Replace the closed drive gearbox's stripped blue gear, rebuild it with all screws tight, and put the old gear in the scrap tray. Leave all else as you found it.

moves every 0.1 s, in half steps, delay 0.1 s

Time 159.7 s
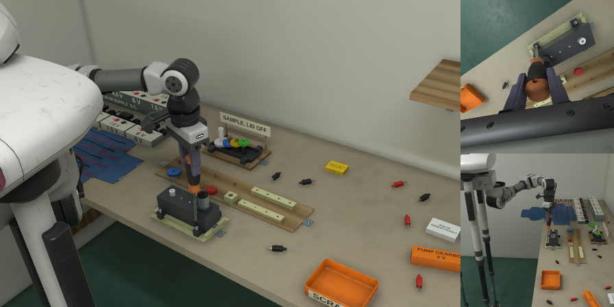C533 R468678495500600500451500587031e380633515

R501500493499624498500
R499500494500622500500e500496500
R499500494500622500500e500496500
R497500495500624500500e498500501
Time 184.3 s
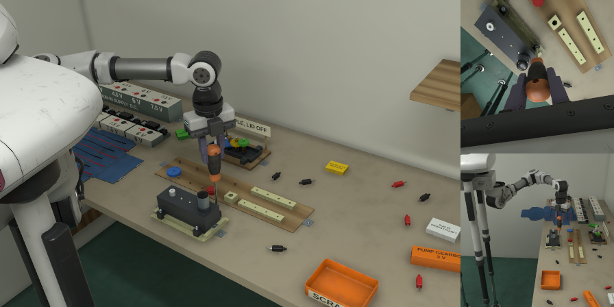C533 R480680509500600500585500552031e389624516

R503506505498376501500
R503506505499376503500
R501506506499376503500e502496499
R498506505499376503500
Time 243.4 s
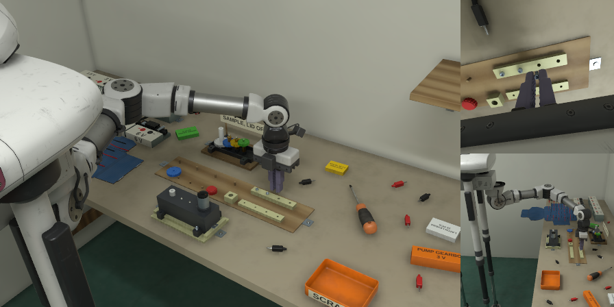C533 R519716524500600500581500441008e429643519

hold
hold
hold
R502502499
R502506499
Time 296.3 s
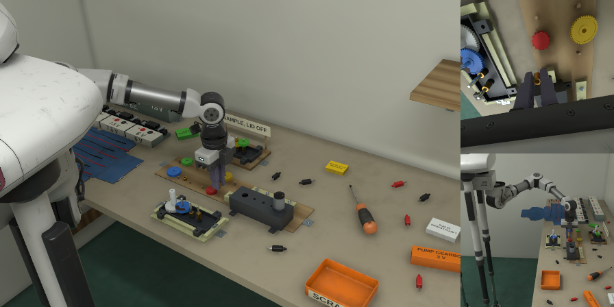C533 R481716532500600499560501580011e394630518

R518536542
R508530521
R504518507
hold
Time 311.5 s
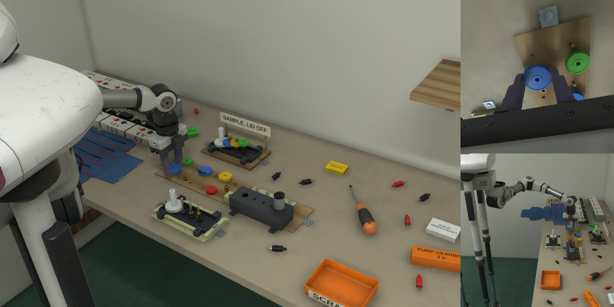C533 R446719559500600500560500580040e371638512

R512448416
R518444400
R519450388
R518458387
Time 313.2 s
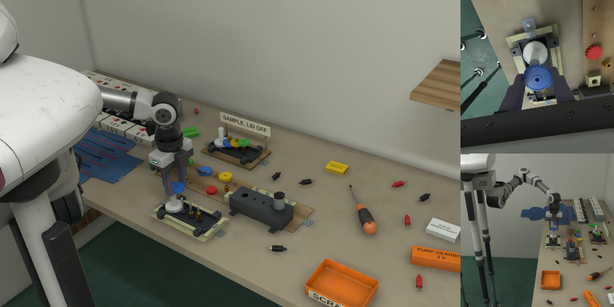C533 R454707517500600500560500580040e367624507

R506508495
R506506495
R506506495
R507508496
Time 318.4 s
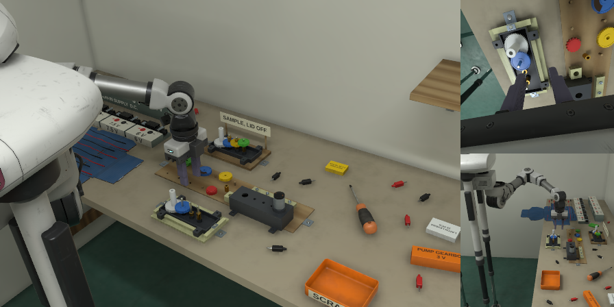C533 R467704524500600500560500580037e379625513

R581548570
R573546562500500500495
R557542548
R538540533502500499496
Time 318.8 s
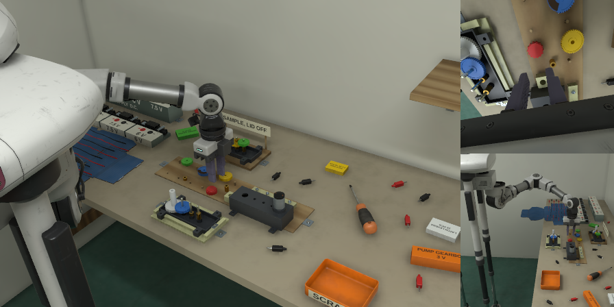C533 R480712536499600499560501580027e392631518

R520538519
R509526509
R504512503
hold
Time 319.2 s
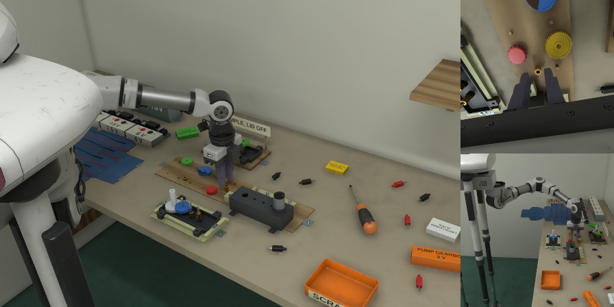C533 R484719540500600500560500580023e399637520

hold
R500502500
R500514500
R500528500
R500534500
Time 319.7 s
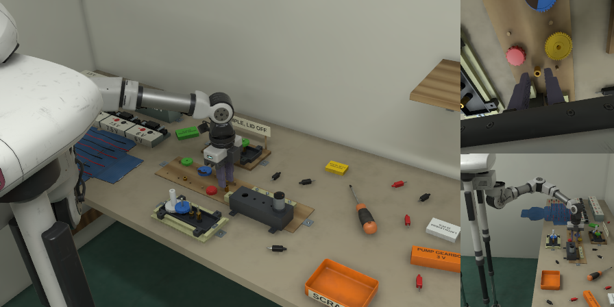C533 R484722540500600500560500580023e399638520

R500530500
R500518500
hold
hold
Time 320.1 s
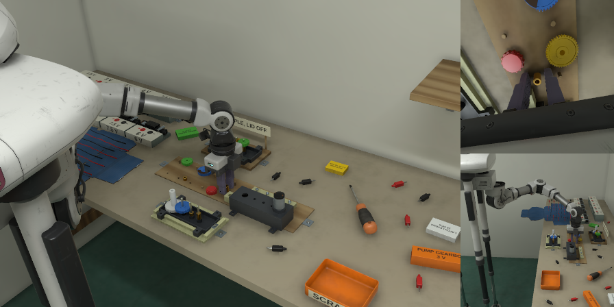C533 R484726540500600500560500580023e400641521

R500500500500500500495
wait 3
R500500500500500500495
hold
R500500500500500500496
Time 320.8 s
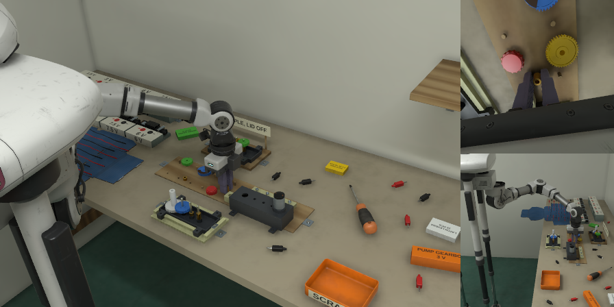C533 R484726540500600500560500580013e400641521

hold
R500500500500500500497
hold
R500500500500500500497
R500500500500500500497
R500500500500500500497
R500500500500500500497
R500500500500500500497
R500496500
R499484498
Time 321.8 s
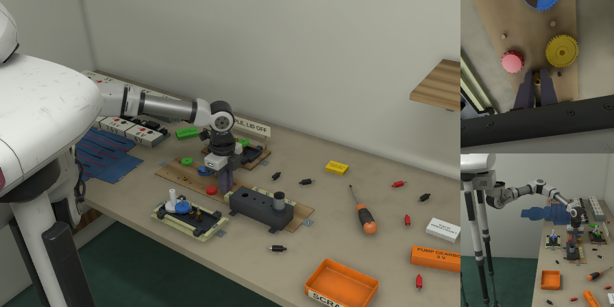C533 R484726540500600500560500580011e400641521

R496470495
R480460485
R462454472
R442450455
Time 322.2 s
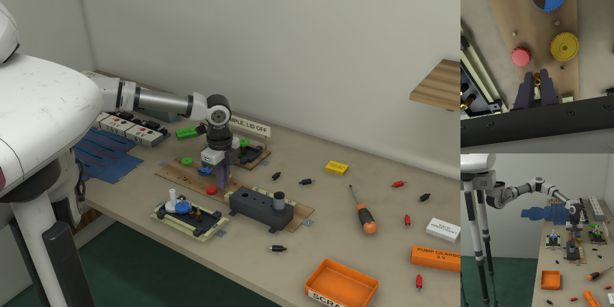C533 R482719538500600501560500580011e397637520

R428448444
R421448438
R423452438
R430466443
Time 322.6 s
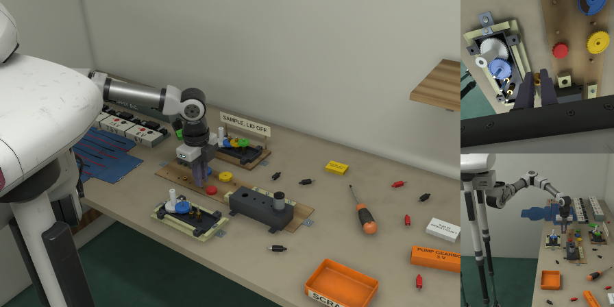C533 R467709526500600501560499580011e382628515

R441482453
R460502468
R480514481
R492514493
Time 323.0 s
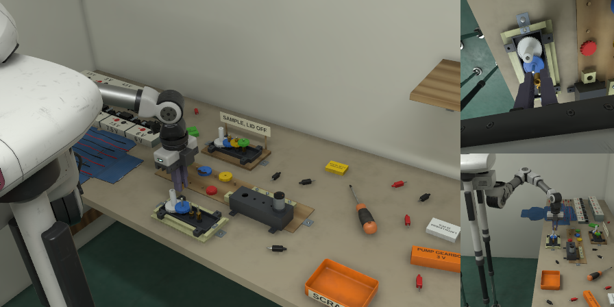C533 R456707516500600500560500580011e369623508

hold
hold
hold
R501502497
R501506497
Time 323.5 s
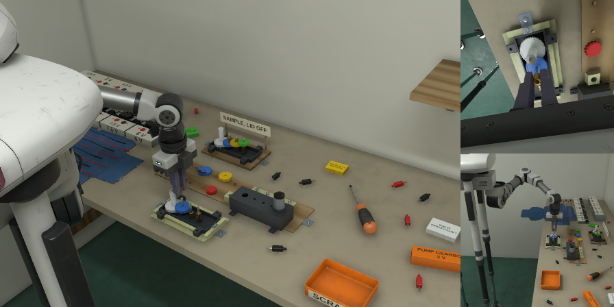C533 R456707516500600500560500580011e369623508

R500508496
R502510495
R502510495
R503510496
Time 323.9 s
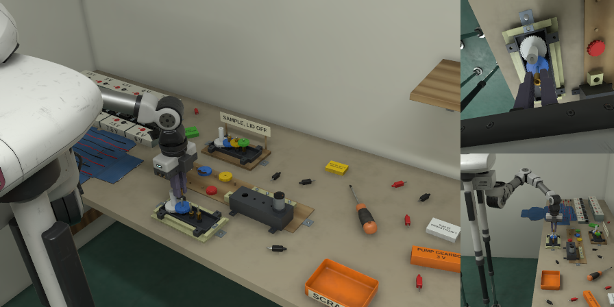C533 R456709515500600500560500580011e369624509

R502510499
R500510500
R500510500
R500510500
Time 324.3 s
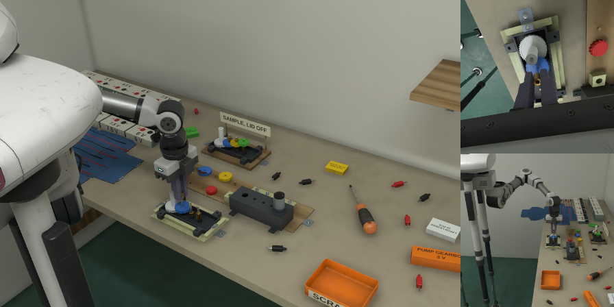C533 R456711515500600500560500580011e370625509

R500510500
R500510500
R500510500
R500510500
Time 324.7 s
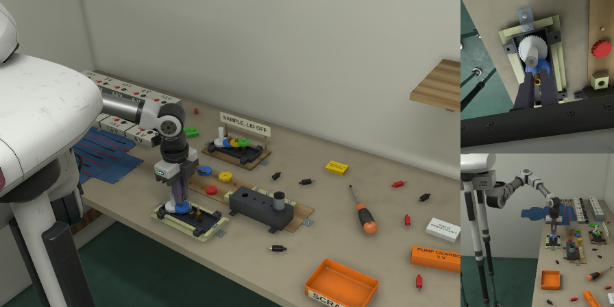C533 R456714515500600500560500580011e370626510

R500512500
R500512500
R500510500
R500510500
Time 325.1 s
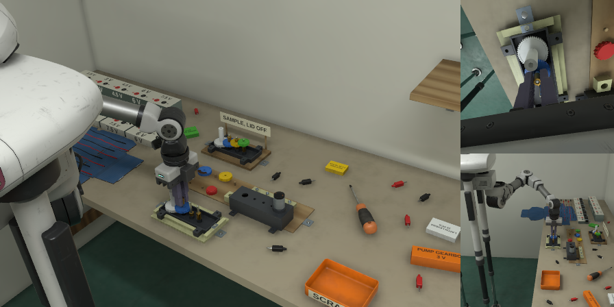C533 R456716515500600500560500580011e371628510

R500510500
R500510500
R500508500
hold
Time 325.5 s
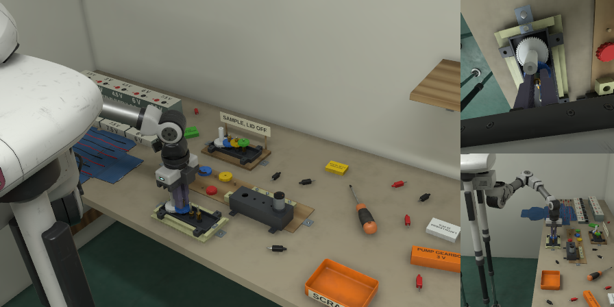C533 R456718515500600500560500580011e371629511

hold
R500500500
R500500500500500500497
hold
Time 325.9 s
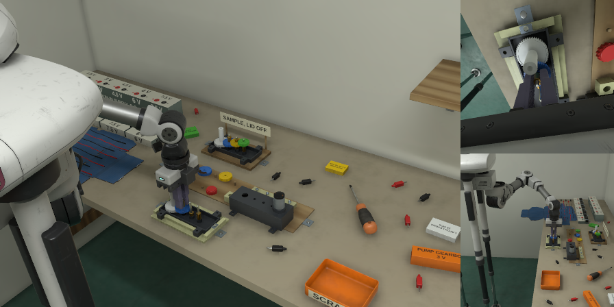C533 R456718515500600500560500580011e371629511

hold
R500500500500500500512
hold
hold
hold
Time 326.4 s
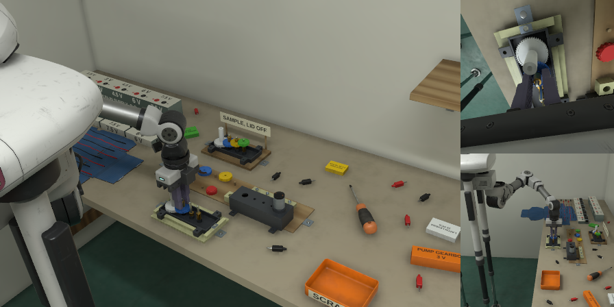C533 R456718515500600500560500580022e371629511

R500494500
R500478500
R502462499500500500525
R511454499
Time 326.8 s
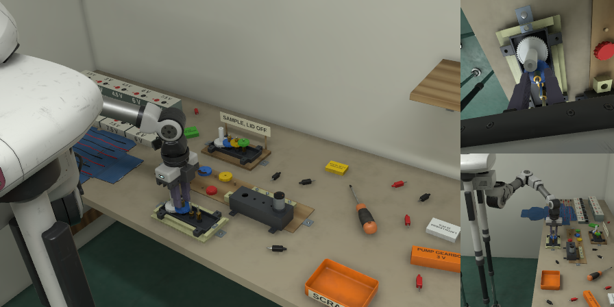C533 R456715515500600500560500580030e371628510

R528458502
R552474510
R569492527
R566504559
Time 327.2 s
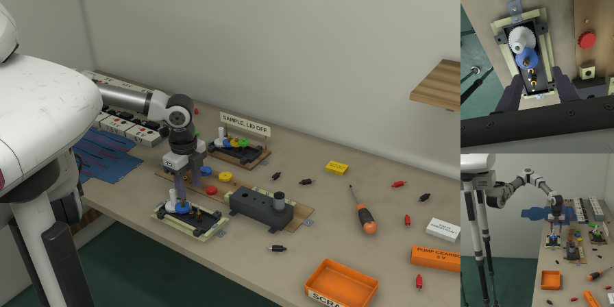C533 R466708517500600500560500580048e379625513

R558514587
R554526605
R551538609
R545540602
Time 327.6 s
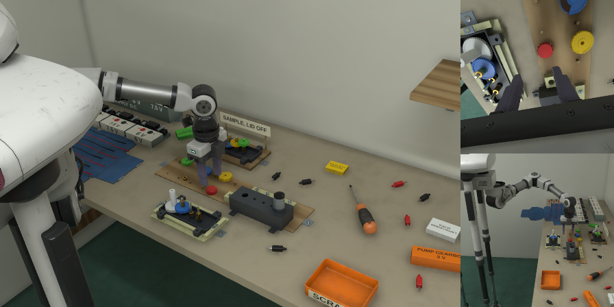C533 R476711535500600500560500580048e388629517

R538536586
R527526565
R517518540
R507508519
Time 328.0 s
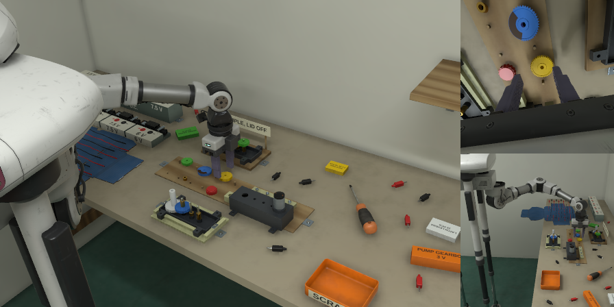C533 R483718551500600500560500580048e400637520

R500502504500500500500
R498500501
hold
R500506500
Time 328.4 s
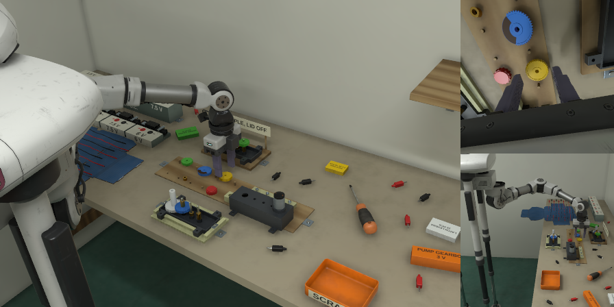C533 R484718553500600500560500580048e402639521

R497518499
R497526499
R498530501
R500524500
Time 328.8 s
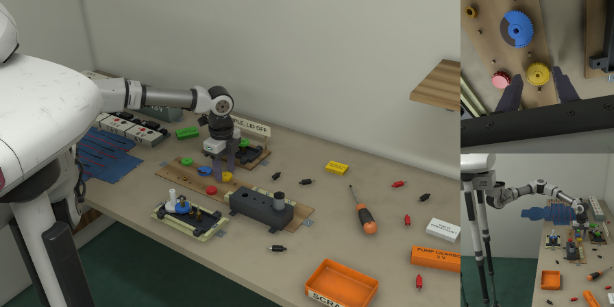C533 R483722553499600500560500580048e402640521

R500514500
R500504500
hold
R500500500500500500495
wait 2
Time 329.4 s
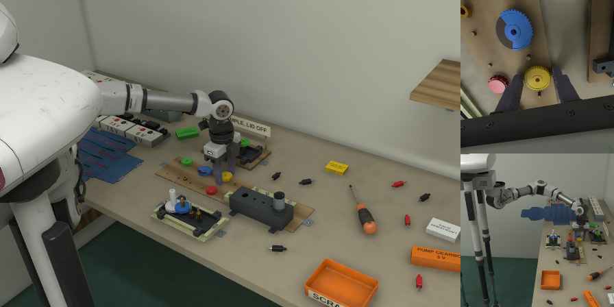C533 R483725553500600500560500580048e402642521

R500500500500500500495
R500500500500500500495
R500500500500500500495
R500500500500500500495
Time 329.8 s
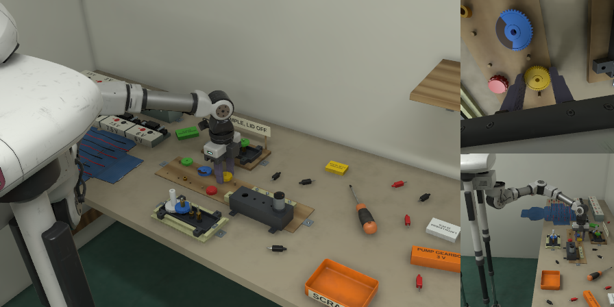C533 R483725553500600500560500580038e402642521

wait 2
R500500500500500500495
hold
R500500500500500500504
hold
R499494498
R498478496
R492464488
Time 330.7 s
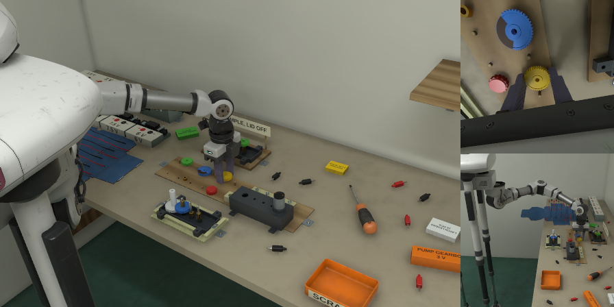C533 R483724552500600500560500580036e402642521

R480462468
R466466443
R450468420
R441466406
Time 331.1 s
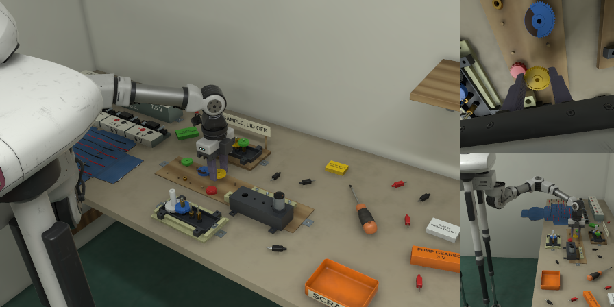C533 R478717544500600500560500580036e396636520

R438466399
R440468400
R444470407
R452474423500500500500
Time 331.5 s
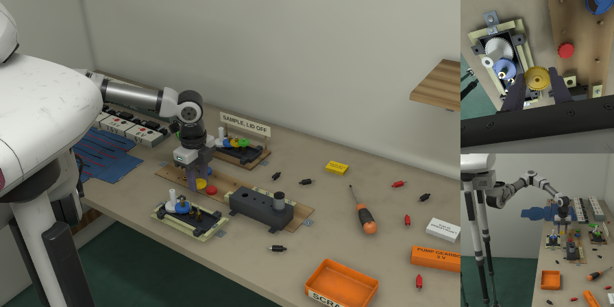C533 R466710523500600500560500580036e380627514

R464482444
R479490466
hold
R498500496
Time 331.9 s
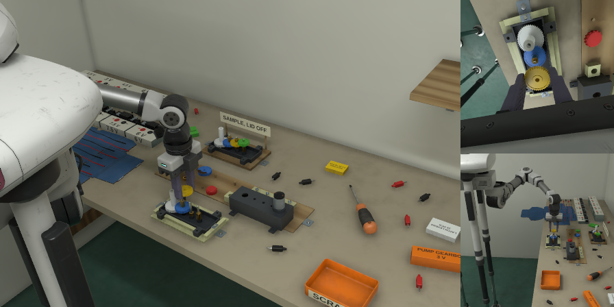C533 R459707512500600500560500580036e372622509

hold
hold
R502500499
R505504497
R507506496
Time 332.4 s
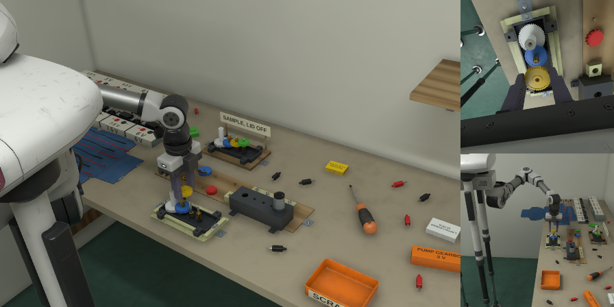C533 R459707512500600500560500580036e372622509

R506508495
R506506495
R506506495
R506508495
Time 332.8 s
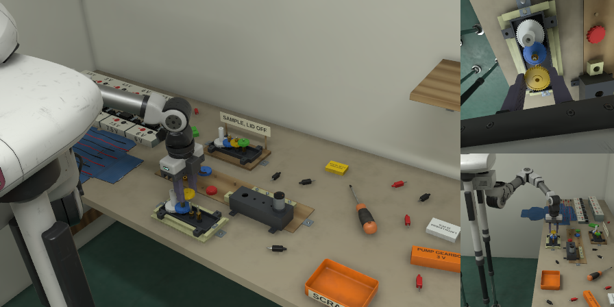C533 R461708511500600500560500580036e374623510

R505510496
R504510498
R502510499
R500512500
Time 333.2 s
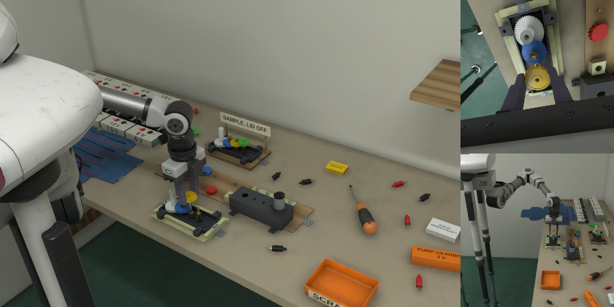C533 R462710511500600500560500580036e375624511

R500512500
R500510500
R500510500
R500512500
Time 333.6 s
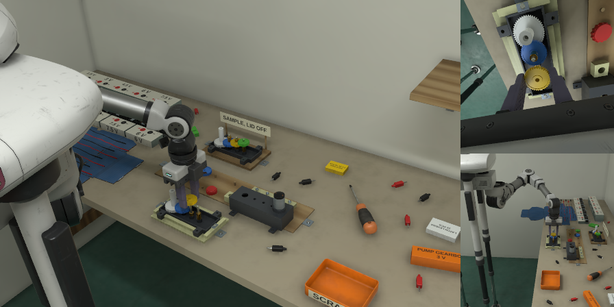C533 R462713511500600500560500580036e376625512

R500512500
R500510500
R500510500
R500512500
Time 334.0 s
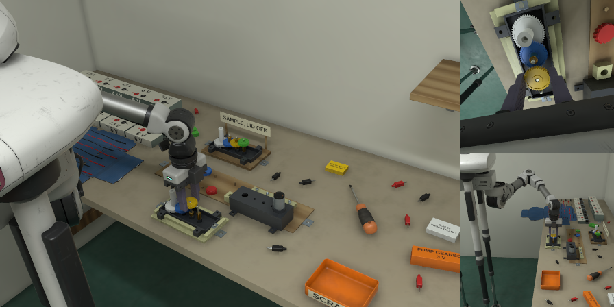C533 R462715511500600500560500580036e376626512

R500512500
R502510499
R500510500
R500512500
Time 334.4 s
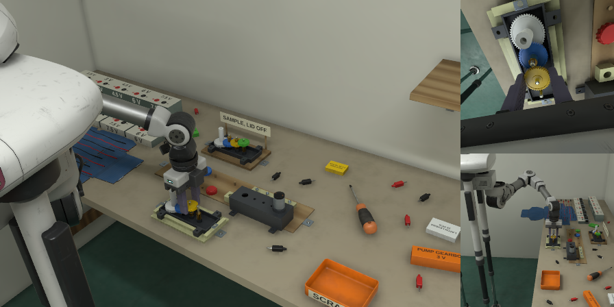C533 R462718510500600500560500580036e376628513

R500512500
R500510500
hold
hold
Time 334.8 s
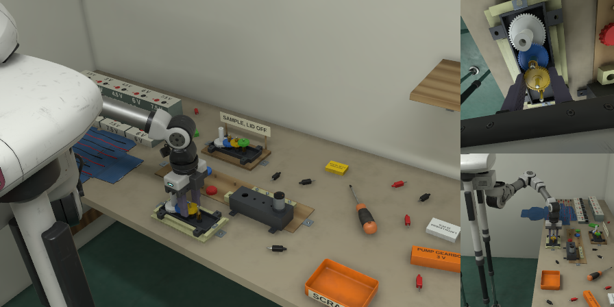C533 R462719510500600500560500580036e377629513

R500500500
hold
hold
hold
R500500500500500500512
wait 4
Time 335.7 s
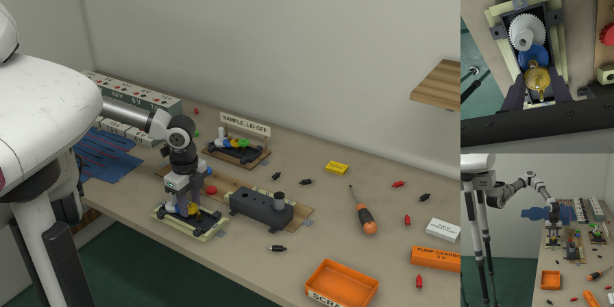C533 R462719510500600500560500580043e377629513

hold
R500496500
R501482502
R499466503500500500495
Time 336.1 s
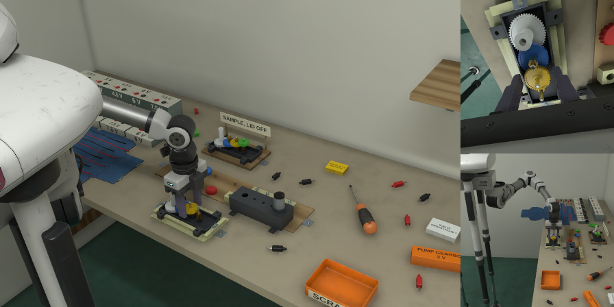C533 R462718510500600500560500580048e377629513

R498448505
R497440512
R494442538
R489456568500500500495
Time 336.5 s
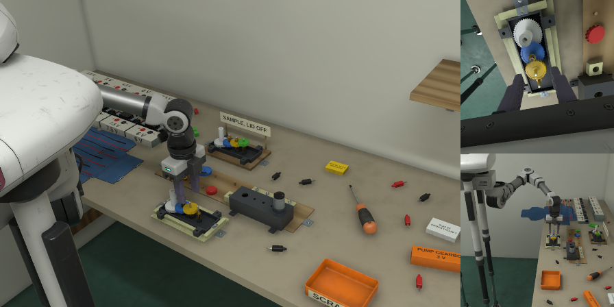C533 R461706514500600500560500580043e374622510

R484482595
R483508611500500500495
R484538613
R485556605500500500495
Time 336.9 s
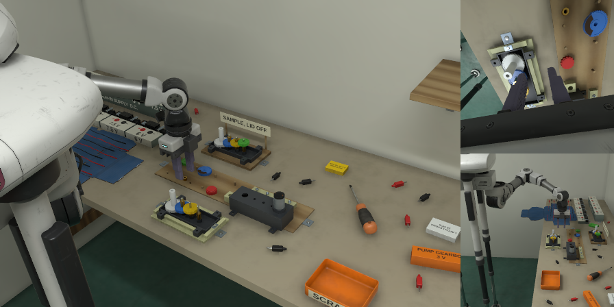C533 R458705533500600500560500580034e372624510

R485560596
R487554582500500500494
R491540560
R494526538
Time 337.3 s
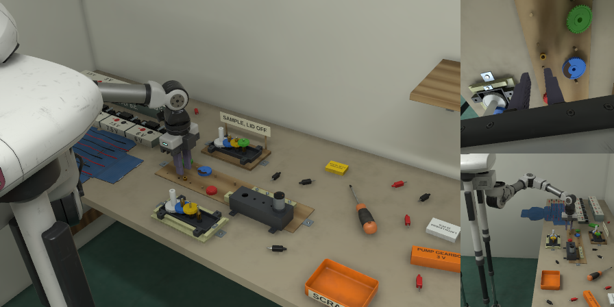C533 R454717553500600499560501580023e376635514

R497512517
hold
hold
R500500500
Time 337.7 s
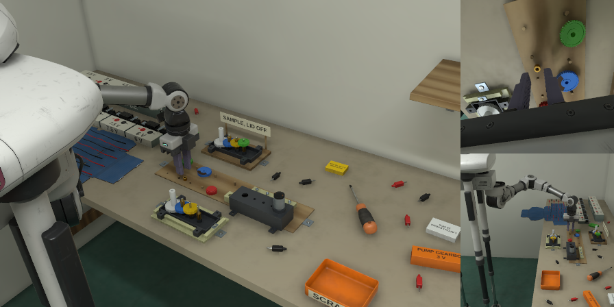C533 R454718555500600500560500580023e377636514

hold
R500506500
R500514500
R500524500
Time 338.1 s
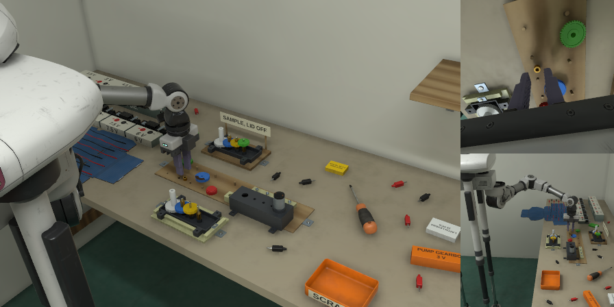C533 R454719555500600500560500580023e377636514

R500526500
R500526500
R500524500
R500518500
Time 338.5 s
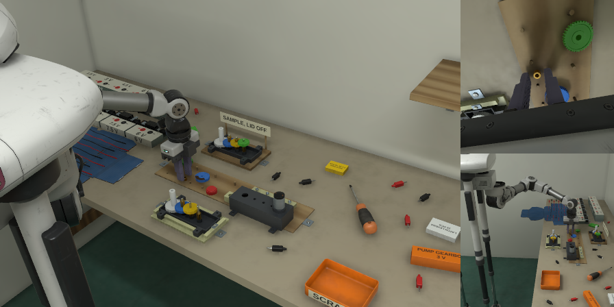C533 R454725555500600500560500580023e377639515

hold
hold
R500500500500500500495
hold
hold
